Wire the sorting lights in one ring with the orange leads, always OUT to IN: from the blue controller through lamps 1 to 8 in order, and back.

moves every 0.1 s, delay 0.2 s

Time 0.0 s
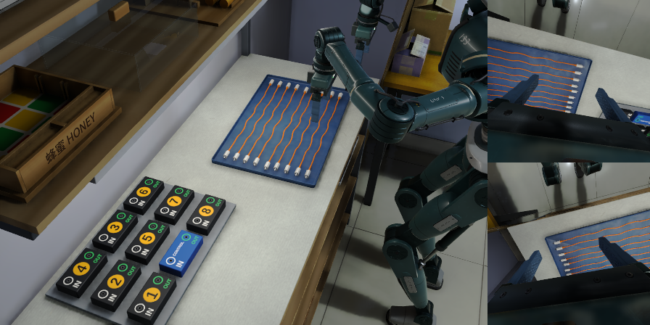C541 R593718632500600501462501407110e647624668 L550714556500600500464500407110e580674489

hold
R500502500 L500502500
R500509500e500509500 L500508500e500509500
R500517500e500518500 L500517500e500518500
R500524500e500523500 L500524500e500523500
R499527500e498524500 L500527500e500524499
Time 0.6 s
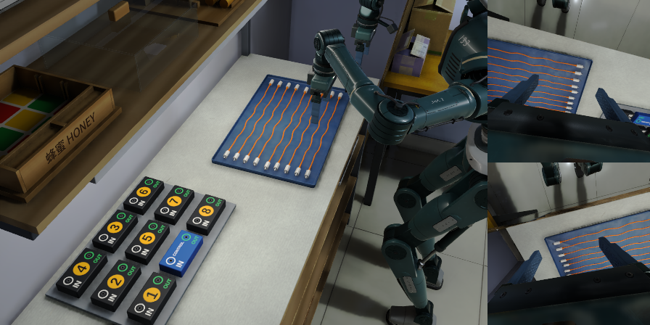C541 R593721632500600501462501407110e647625668 L550717556499600500464500407110e580675489

R500526500e498523500 L500526500e500523499
R500522500e500521500 L500522500e500521500
R501520500e501521500 L500521500e500521500
R501521500e501522500 L500521500e500522500
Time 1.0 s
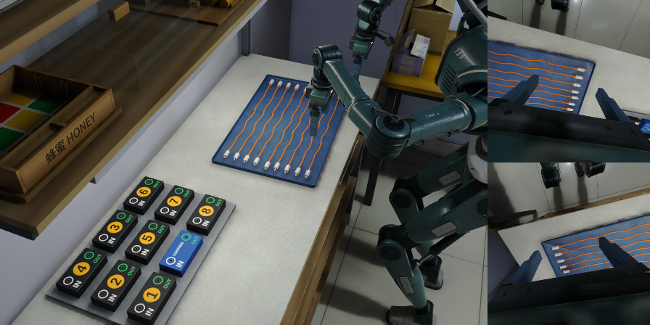C541 R593731632500600501462501407110e646635668 L550727556500600500464500407110e580686488

R500518500e502521500 L500518500e500521500
R500512500e503516500 L500511500e500516501
hold
hold
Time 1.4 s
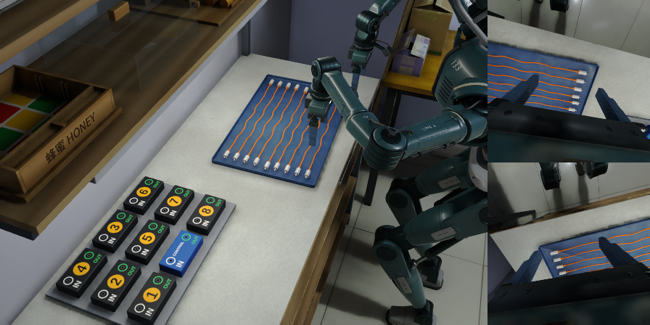C541 R593740632500600501462501407110e647644668 L550736556500600500464500407110e580695488

hold
hold
hold
R495499500501503501493 L504500496499492501493
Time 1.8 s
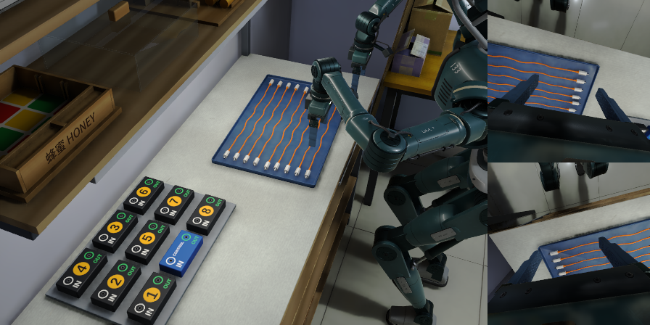C541 R593740632500600501462501407110e648646668 L550736556500600500464500407110e580696489

R489499501501507501485e494503499 L507500492499484501485
R487498501501509501500e492506500 L509500490499480502500
R487499501501508501489e493506500 L509500491498480502489
R487499501502508501500e493505498 L510500491498480501500
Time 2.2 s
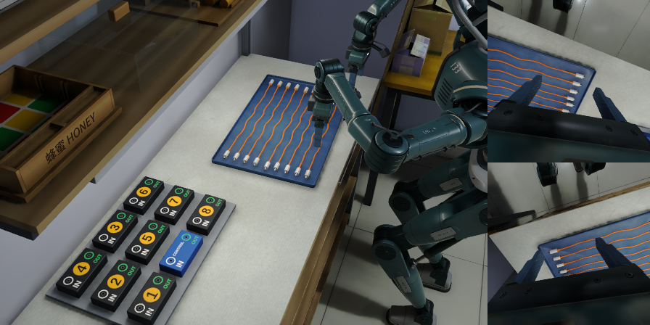C541 R591740632499600502456501410095e646646667 L552736554498600499478498402095e581696487

R487499501502508501493e493505498 L509500491499480501493
R488499501501508501500e493505499 L509500490499480502500
R488498501501508502492e494504499 L510500491498481502492
R487498501502509502500e493504498 L510500491498480501500
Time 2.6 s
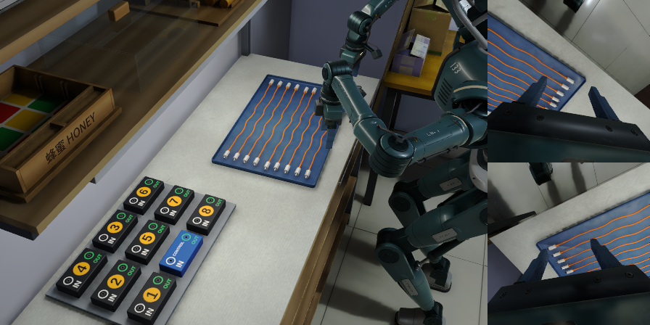C541 R585739633498600504446503416081e643649667 L556736550497600496508496400081e583696484

R487499501502509501493e492505497 L509500490498480501493
R487499501501508501500e493506498 L509500490499480502500
R488499501501508501493e494506498 L510500491499481502493
R488498501502508502500e493506497 L510499491498481501500
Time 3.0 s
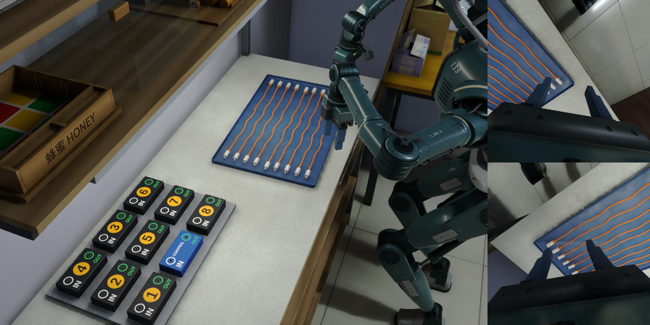C541 R580738633497600507437503423066e640651666 L560736546496600492533494406065e585696481

R488498501502508502492e493505497 L509500490498480501492
R488499502501508501500e492506497 L509500490498480502500
R487499502501508501493e492507497 L510500491498481502493
R487498501502508501500e492507497 L510499491499480501500
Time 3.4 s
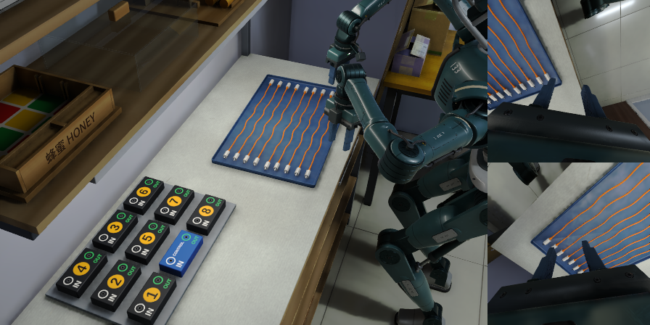C541 R574738633495599509427503432050e637653665 L565736542496599489562494422050e587696478

R488498501502508501492e492507497 L509499491499480501492
R488499501501509502500e493506497 L509500491499481502500
R488499501501509502493e493507496 L510500491498481502493
R488498501502508501500e492507495 L510500491498480501500
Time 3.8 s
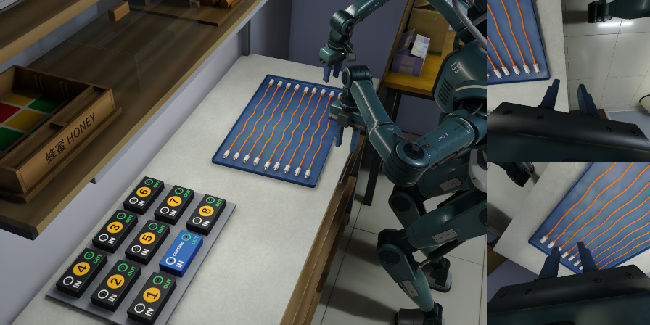C541 R570737633495599512420503440035e634656663 L568735539497599486580494440035e590695475

R488499501502508501496e492507495 L510500491498480501496
R487499501501508502500 L510500490498480502500
R488498501501508502500 L510499490498480502500
R488498501502508501500 L510499491499481502500
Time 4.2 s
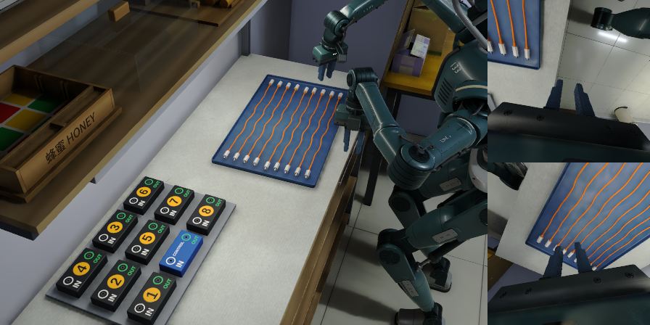C541 R564736633494599515412502452024e630659661 L573735534500599483595495469024e592695473

R488499502502508501500e492508493 L510500491499480502500
R488499501502508501500e492511495 L510500491499480501500
R488499501501509501500e492510495 L510499491498480501500
R487499501501508501500e492508492 L510499491498481502500
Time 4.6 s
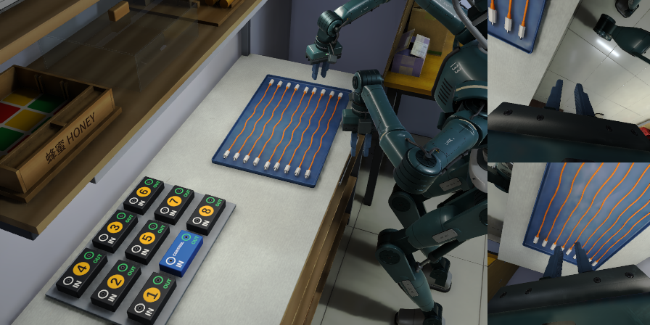C541 R558735634494598518407501462024e627662658 L578735530502598481600498498024e595696470

R488499502502507501500e494506490 L510500492498482502500
R493499501501505501500e496504494 L506500495499488501500
L502500498
hold
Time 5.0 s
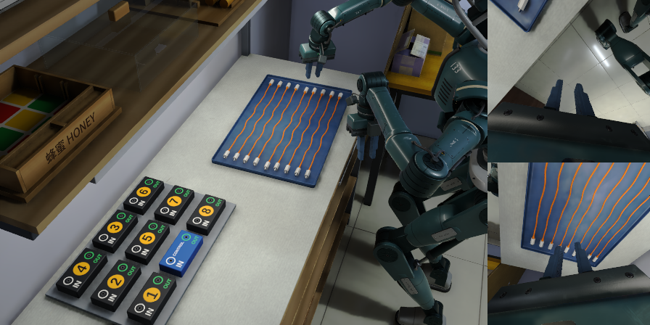C541 R553735634495598520404501473024e624666655 L582735527505598480597500525024e598696467

hold
hold
B500503496
B499508488
B499513478
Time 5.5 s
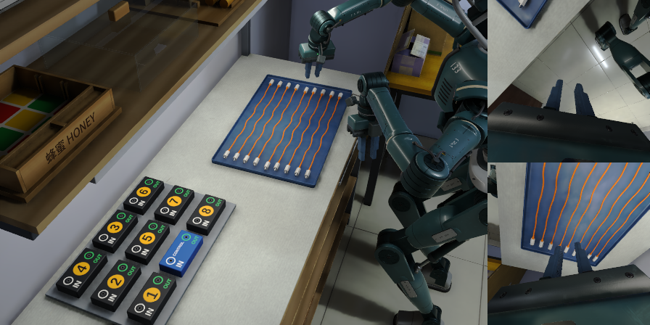C541 R553735634495598520403500474024e624666654 L582735527505598480597500526024e598696467

B499518470
B499523462
B499528455
B499531450
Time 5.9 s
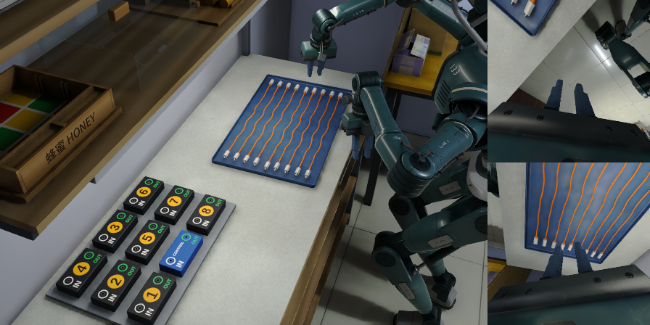C541 R555735636496598520402500479024e627666653 L578735528504598479598500520024e591696467

B499534445
B499536442
B499537440
B499537439
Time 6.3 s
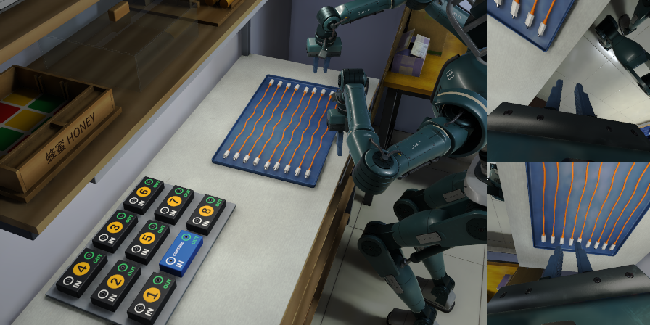C541 R562735643499598520400500496024e634666648 L566735532500598479600500504024e571696469

B499537440
B498535442
B498533445
B499530451
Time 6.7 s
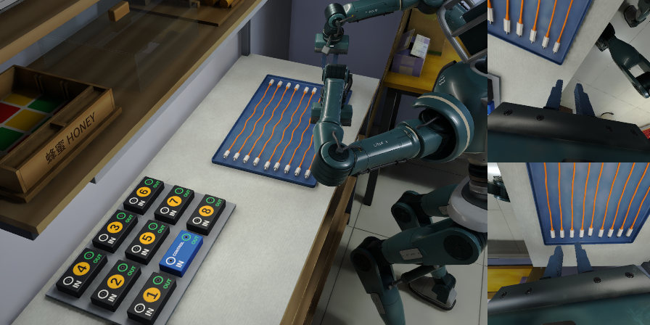C541 R568735647502598520401500512024e641666640 L555735537497598479599500488024e548696476

B499527457
B499522464
B499517471
B499512480
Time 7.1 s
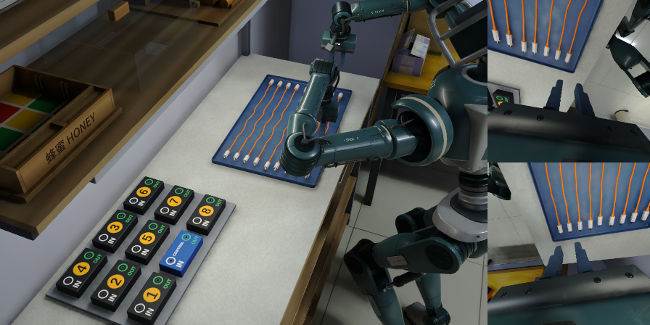C541 R576735651506598520404500528024e647666633 L545735545494598480596500472024e530696484

B500507489
hold
hold
hold
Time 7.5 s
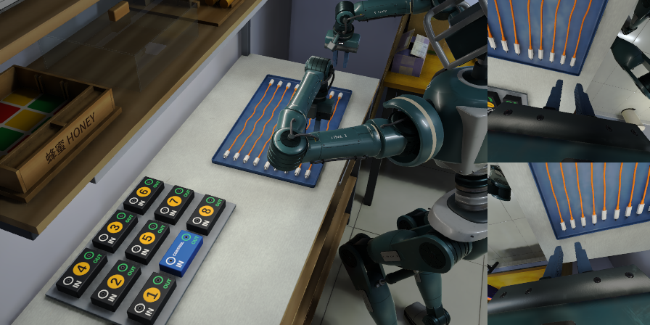C541 R579735652507598519405500533024e648666630 L542735547493598480594500467024e522696489

R500500500
hold
hold
R501514497507500497500e496504499 L502514502493500503500
R502527494515501494500e489507495 L504528503485500506500
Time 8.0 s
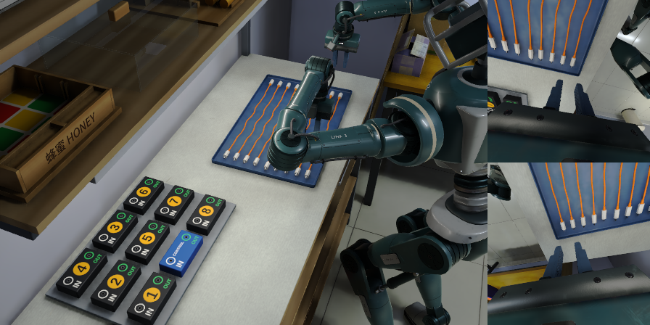C541 R579735652507598519405500533024e648666630 L542735548493598480595500467024e522696489

R502532494518501493500e484510493 L504533504481500507500e491501543
R503527497519500493500e484513494 L503529502482500506500e495495542
R504523498519500493500e484519496 L502523499482500507500e497491540
R504520500518501493500e484522497 L501520497482501507500e501491539
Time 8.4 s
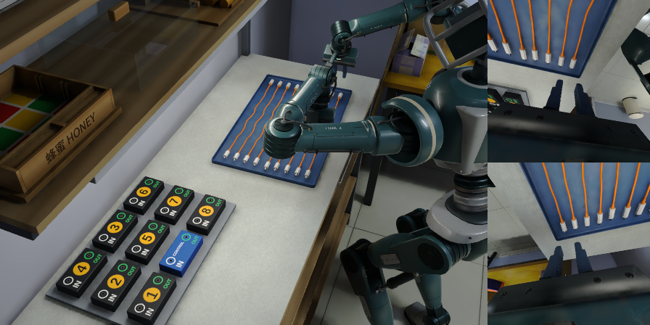C541 R580745650514591539406500534024e644668628 L544746549486591460595500467024e520697501

R504516503518501492500e485523497 L500516495482501507500e504490537
R505512505518500493500e487523497 L500512494483500506500e504488536
R505508505515500494500e490521499 L500508494486500505500e506489529
R504505505511501495500e494517500 L499505494490500504500e506490520
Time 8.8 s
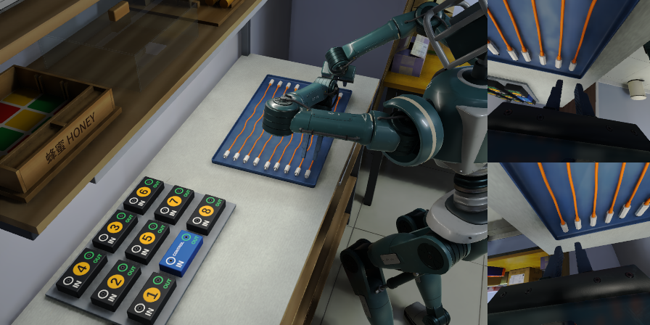C541 R581753651522576562406500534024e638677626 L544754547478575438594500467024e519693517

R503502504507501497500e497513501 L499503495494500502500e504492512
R502502503e501508503 L499502496497500501500e502494506
R502502502e502503503
R501501501e500501501 L500501499
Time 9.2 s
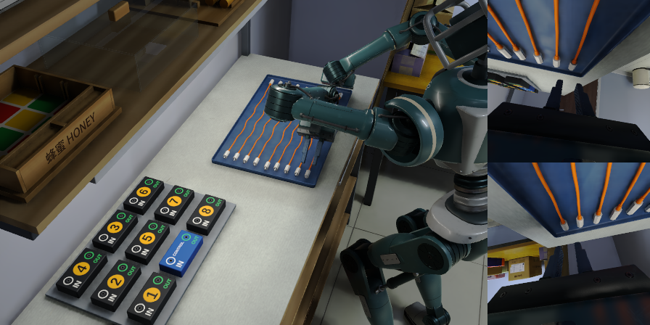C541 R583755653526565572406500535024e635685626 L544756545475565428594500467024e521689527

Re500500500
hold
R500502500 L500501500
R500510500 L501507501
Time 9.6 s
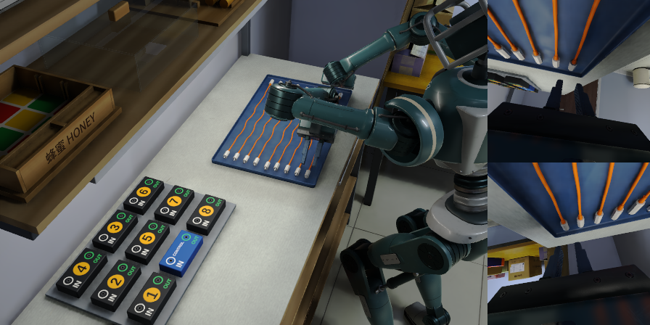C541 R583755653526565572406500534024e635686627 L544756545475564428594500467024e522688527

R500520500501499500500 L502515502
R500525500e498519502 L501520502
R500524500e499524504 L501521501
R501518500e500518503 L501517501
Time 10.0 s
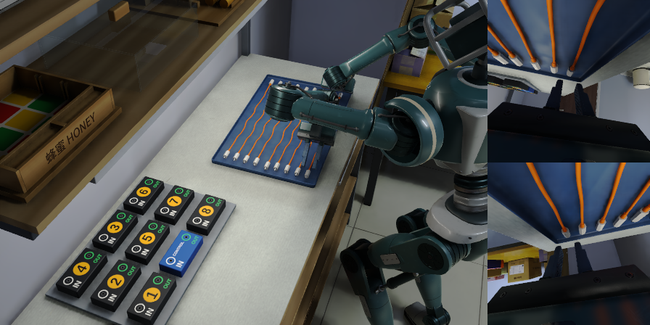C541 R583761653526564572406500534024e635688627 L544761545475564428594500467024e522690529

R501513500e499512501 L501512501
R500507500 L500507500
R500506500 L500505500
R499506500499500499500
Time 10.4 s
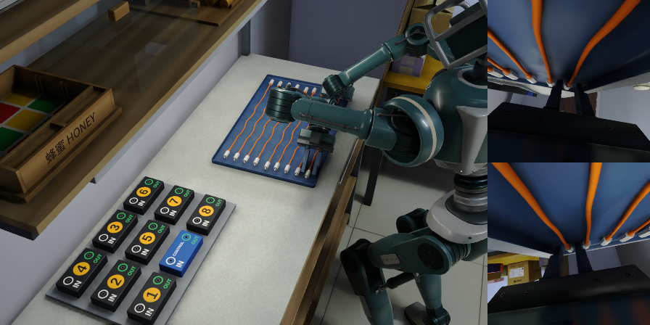C541 R583767653525564573406499534024e634696628 L545766545474564428594500467024e522693532

hold
hold
hold
R500506499498500500476 L499506500501500499476
